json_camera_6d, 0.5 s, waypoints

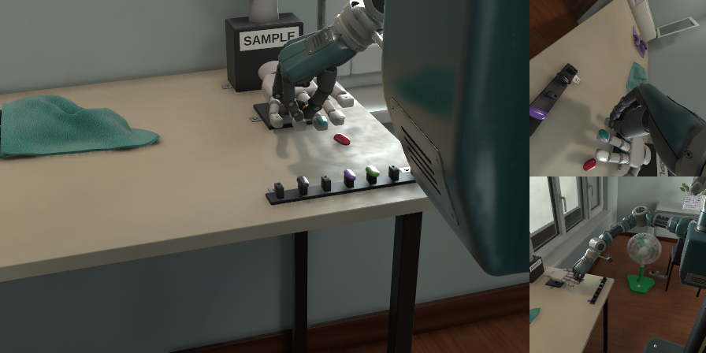R 52 -95 1168, -9 65 76, -99 6 -16, 0, tips 16 35 125, 21 49 124, 4 45 117, -9 33 67, -20 34 60. Base. Camera 534, -2 -89 -46
{"arm": {"position": [0.052, -0.095, 1.168], "rotation": [0.148, 0.761, -0.632, -0.985, 0.056, -0.163], "gripper": 0.000, "thumb": [0.016, 0.035, 0.125], "index": [0.021, 0.049, 0.124], "middle": [0.004, 0.045, 0.117], "ring": [-0.009, 0.033, 0.067], "little": [-0.020, 0.034, 0.060]}, "base": [0.000, 0.000, 0.000]}

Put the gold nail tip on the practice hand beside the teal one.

{"arm": {"position": [0.035, -0.078, 1.140], "rotation": [0.390, 0.681, -0.620, -0.909, 0.176, -0.377], "gripper": 0.000, "thumb": [0.014, 0.038, 0.124], "index": [0.021, 0.049, 0.124], "middle": [0.005, 0.042, 0.115], "ring": [-0.010, 0.033, 0.067], "little": [-0.019, 0.035, 0.060]}, "base": [0.000, 0.000, 0.000]}
